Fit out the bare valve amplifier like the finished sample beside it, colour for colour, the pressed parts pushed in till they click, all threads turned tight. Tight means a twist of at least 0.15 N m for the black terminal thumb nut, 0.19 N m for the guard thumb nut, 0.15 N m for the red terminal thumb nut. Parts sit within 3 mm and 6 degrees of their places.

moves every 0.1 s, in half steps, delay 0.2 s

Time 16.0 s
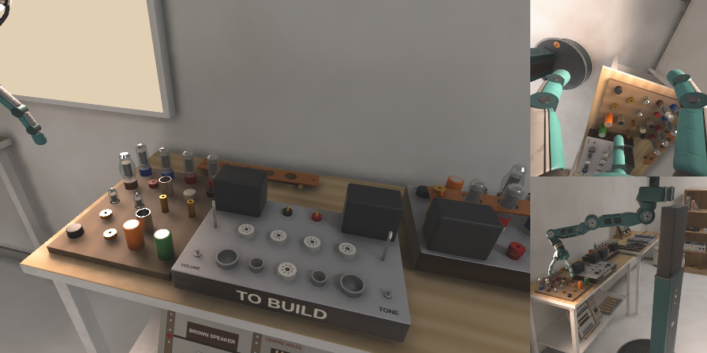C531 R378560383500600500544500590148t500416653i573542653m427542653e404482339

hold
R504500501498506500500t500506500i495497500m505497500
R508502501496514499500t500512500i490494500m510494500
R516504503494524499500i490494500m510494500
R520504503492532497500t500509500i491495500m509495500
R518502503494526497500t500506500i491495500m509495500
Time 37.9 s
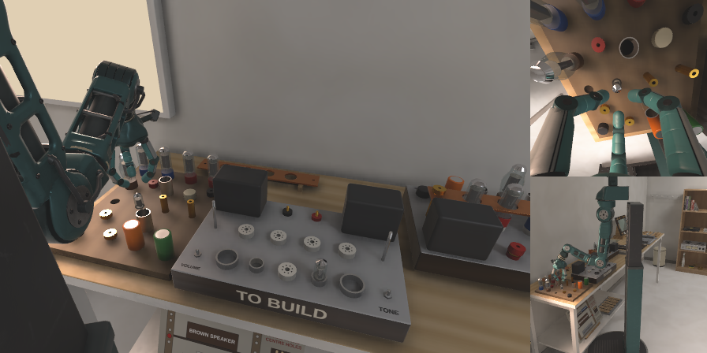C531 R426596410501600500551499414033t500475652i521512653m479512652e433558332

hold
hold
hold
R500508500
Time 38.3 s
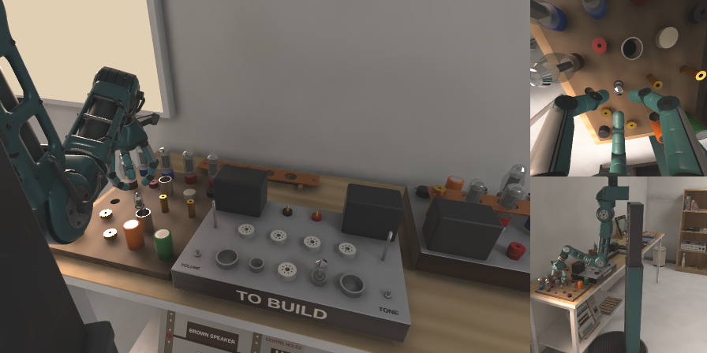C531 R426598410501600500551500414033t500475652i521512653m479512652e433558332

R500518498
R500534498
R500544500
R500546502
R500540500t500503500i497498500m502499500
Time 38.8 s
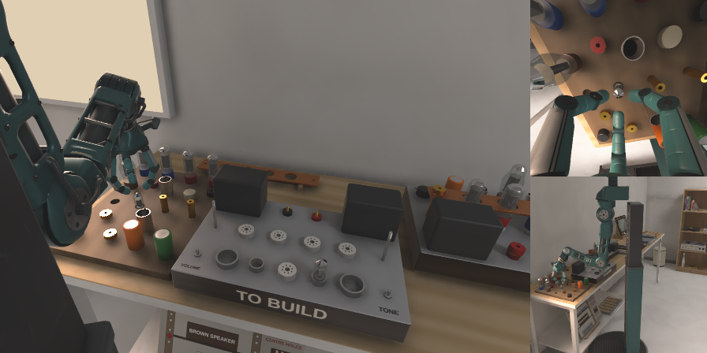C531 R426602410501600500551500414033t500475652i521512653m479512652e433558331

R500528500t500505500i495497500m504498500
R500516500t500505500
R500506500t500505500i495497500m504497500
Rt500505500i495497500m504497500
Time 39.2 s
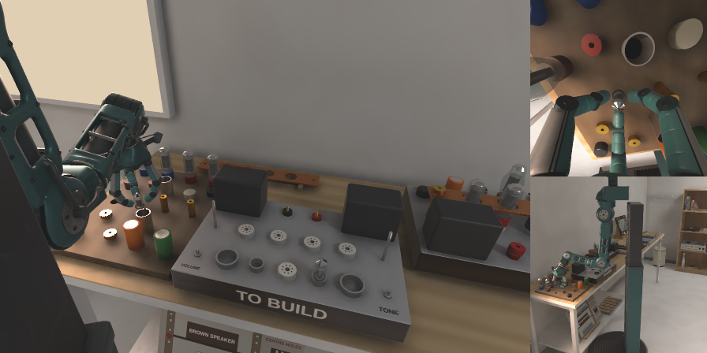C531 R426610410501600500551500414029t500478653i520511653m480512652e433558330

Rt500505500i495497500m504497500
Rt500505500i495497500m505497500
Rt500503498i495497497m504498498
Rt500508496i488493493m511494494
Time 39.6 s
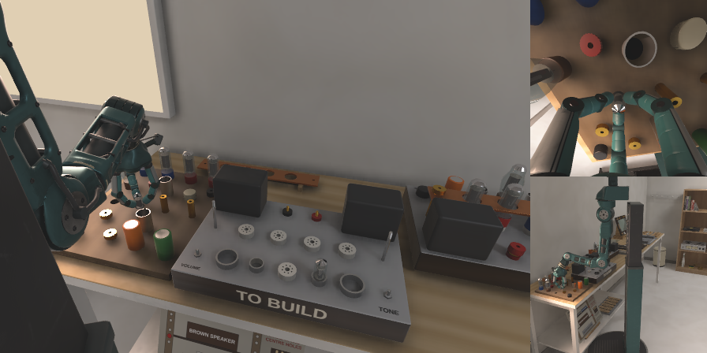C531 R426611410501600500551500414018t500483653i515508653m484509653e433558329

R500502500t500514492i482489488m517490489
Rt500515492i480489487m519489488
R500498500i481489488
R500490500
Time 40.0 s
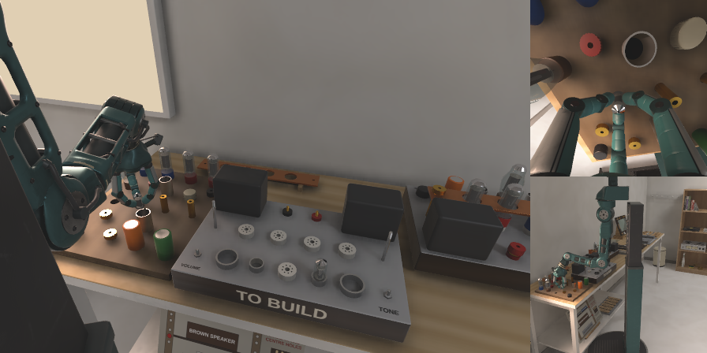C531 R426611410501600500551500414015t500484652i513508653m486508652e433558329

R500478498
R505458495
R514442488500504500500
R535436469500512500500
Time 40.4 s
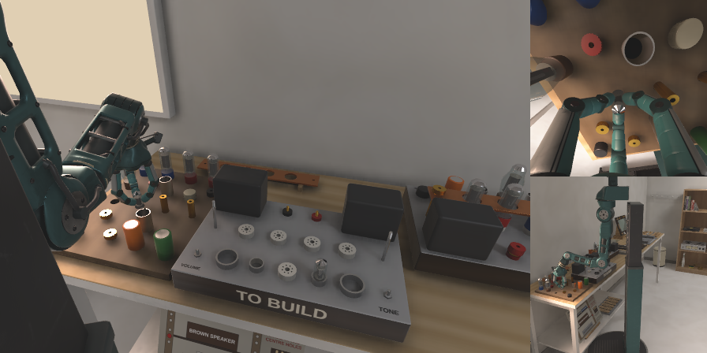C531 R426609410501600500551500414014t500485652i513508652m486508652e433558329

R554440450500518500500
R569452438498520500500
R576462431498522500500
R580472428498524500500
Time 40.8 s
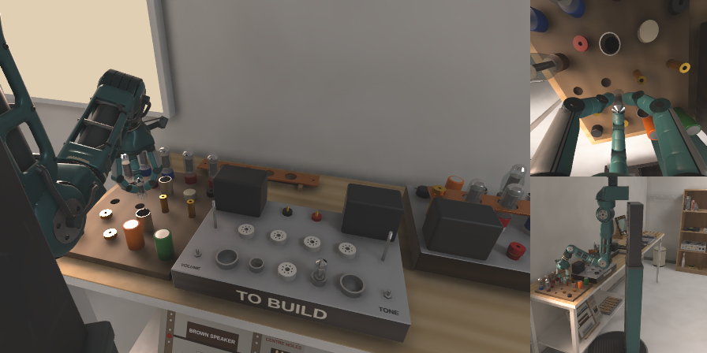C531 R433596404500600501545501410014t500485652i513508652m486508652e433559325

R582480428498524500500
R582484428498524500500
R583484426500524498500
R585486426500524498500
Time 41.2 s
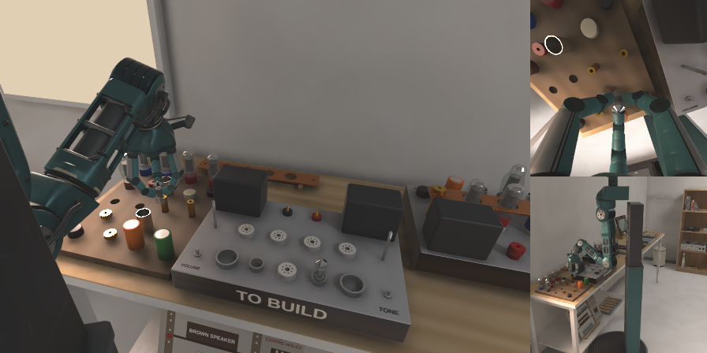C531 R449590389500600500529500404014t500485652i513508652m486508652e429558316

R586488429498524498500
R590490433498524500500
R593492436498524500500
R595496438498526498500
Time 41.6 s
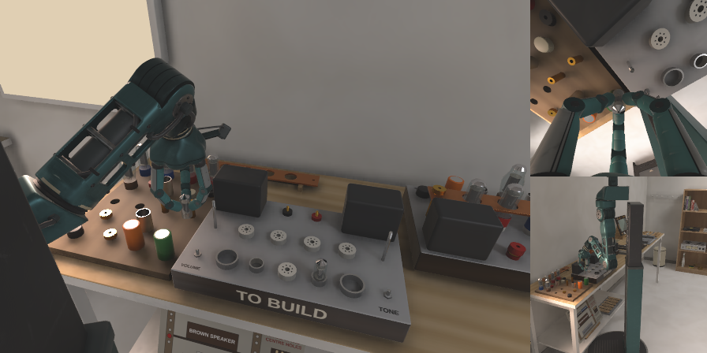C531 R467586373500600501511501401014t500485652i513508652m486508652e424558316

R594500444498526498500
R585508451498522500500
R571516459498518500500
R551524470498514498500
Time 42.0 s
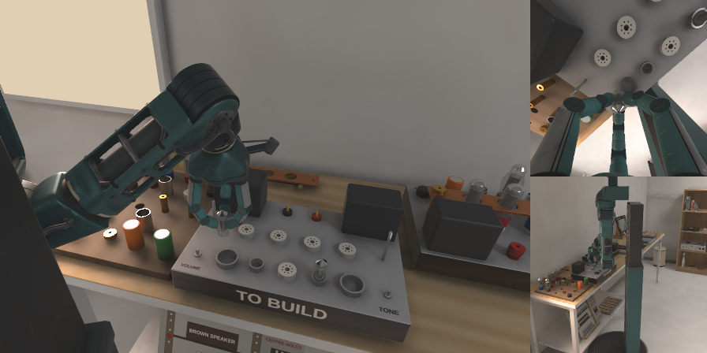C531 R486585359500600501492501400014t500485652i513508652m486508652e429559322

R533530481498510498500
R517526493
R507518497
R500510500
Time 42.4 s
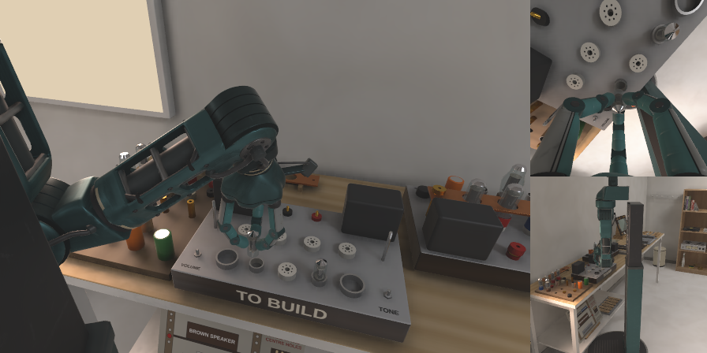C531 R497590352500600500482500402014t500485652i513508652m486508652e435559324

hold
hold
hold
hold
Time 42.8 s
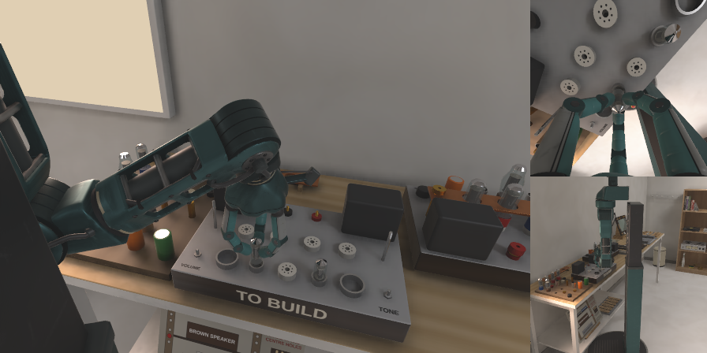C531 R498593352500600500481500402014t500485652i513508652m486508652e434559324

R502504500t500515492i480488487m520488487
R502508500t500516492i479488486m520488487
R502512500m520488487
R500514500m520488487
R500516500
R500516500
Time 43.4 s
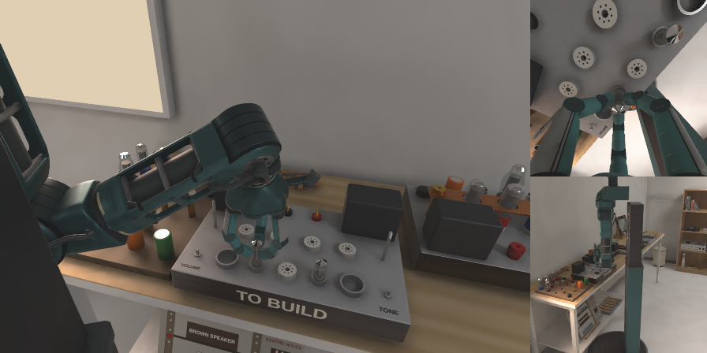C531 R498594352500600500481500402014t500485652i513507652m486508652e434559324

R498518500
R498520500
R500524500
R500524500
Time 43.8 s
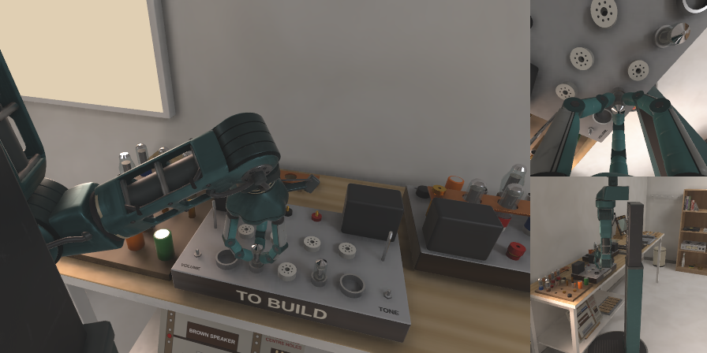C531 R499597352501600500481500402014t500485652i513507652m486508651e433559323

R500520500
R500520500
hold
hold
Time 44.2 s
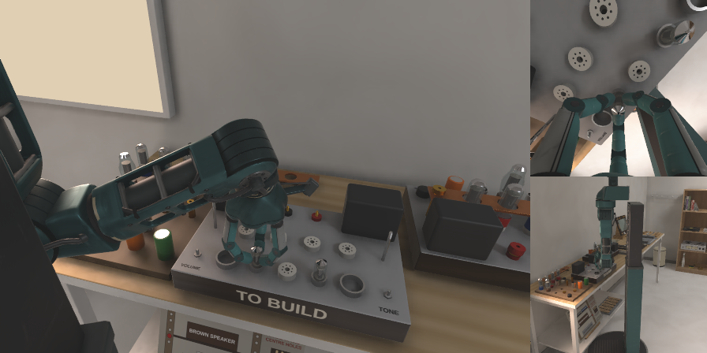C531 R498598352501600501481501402014t500485652i513507652m486508651e432559323

R500514500t500508496i489494494m511494495
R500510500t500499500i499500500m501500500
R500506500i501500500m499500500
R500502500t500499500i501501500m499501500
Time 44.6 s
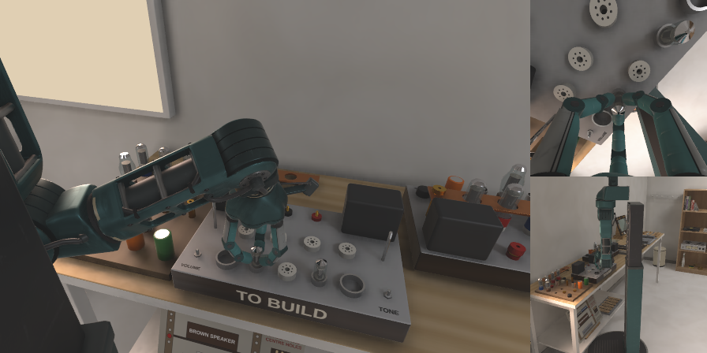C531 R498598352501600500481501402014t500485652i513508652m486508651e432559323

R500500500t500498500i501501500m499501500
Rt500498500i502501500m498501500
Rt500495500i505503500m496502500
Rt500495500m496502500
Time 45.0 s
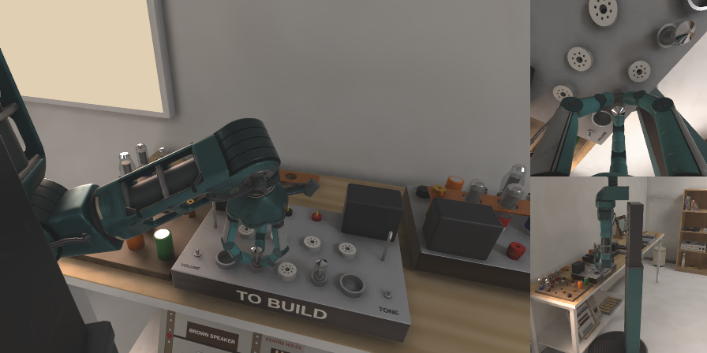C531 R498598352500600500481500402019t500482652i515509652m483510652e433559323

Rm498501501
R500498500t500498501
R500490500m500500501
R500478500
